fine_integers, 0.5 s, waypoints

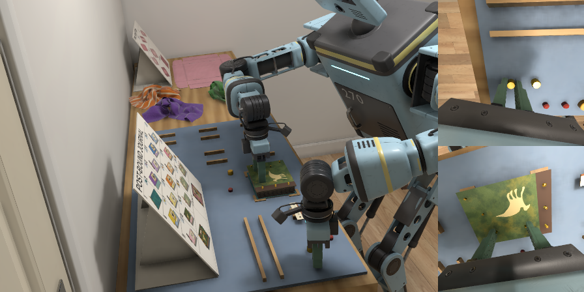R 486 -14 49, 0 0 -100, 30 95 0, 63. L 553 366 24, 0 1 -100, -53 -85 -1, 16. Base. Camera 1072 1084 763, -35 -83 -44, -90 43 -9
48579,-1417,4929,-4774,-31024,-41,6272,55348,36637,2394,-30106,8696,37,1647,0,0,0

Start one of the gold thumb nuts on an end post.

48656,-1400,4727,-4771,-31027,-35,5399,55293,36097,4489,-30555,6941,30,915,-9,12,0
